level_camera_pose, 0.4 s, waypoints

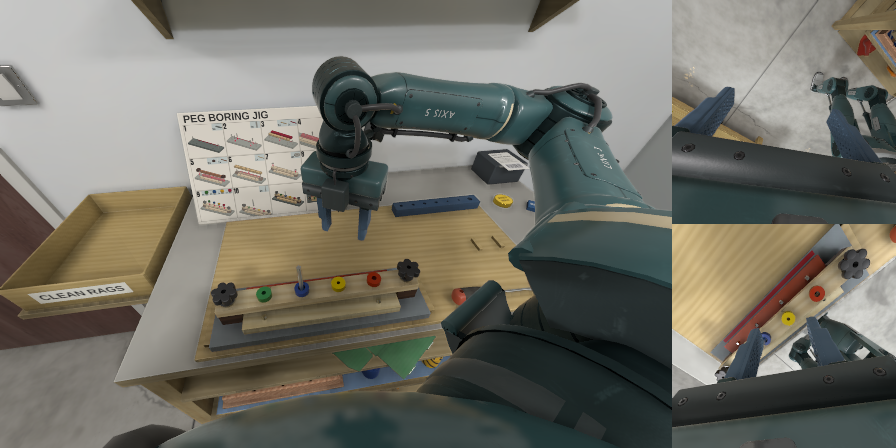R 14 290 316, 3 100 8, 93 0 -36, 52. L -558 213 -189, 0 100 0, 81 0 59, 110. Base. Head -36 42. Camera 502, 0 67 74, 100 0 0
R503573329503600508593500464052 L361553203500600500581500559110 B500500500 E500500

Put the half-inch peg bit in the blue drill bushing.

R524566339500600502593500464060 L360553203
